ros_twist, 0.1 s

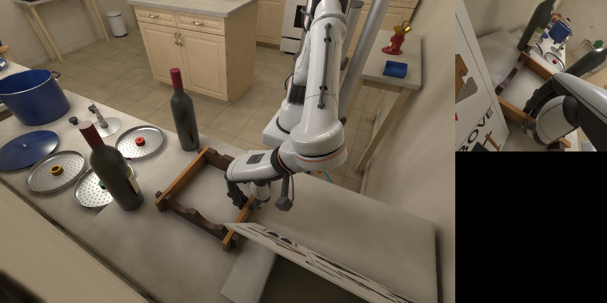R 613 38 48, 2 4 -100, 0 -100 -4, 8, tips 21 47 176, 33 77 178, 10 77 177, -15 61 79, -31 60 73. Base. Camera 916 182 595, -58 -38 -72, -52 85 -3

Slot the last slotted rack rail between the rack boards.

twist: {linear: {x: 0.003, y: 0.001, z: -0.002}, angular: {x: 0.00, y: 0.00, z: 0.00}}
gripper: {position: 0.011}
thumb: {thumb_x: -0.002, thumb_y: -0.016, thumb_z: 0.003}
index: {index_x: 0.000, index_y: 0.000, index_z: 0.000}
middle: {middle_x: 0.008, middle_y: 0.016, middle_z: 0.000}
ring: {ring_x: 0.000, ring_y: 0.000, ring_z: 0.000}
little: {little_x: 0.000, little_y: 0.000, little_z: 0.000}
cmd_vel: {linear: {x: 0.000, y: 0.000}, angular: {z: 0.00}}
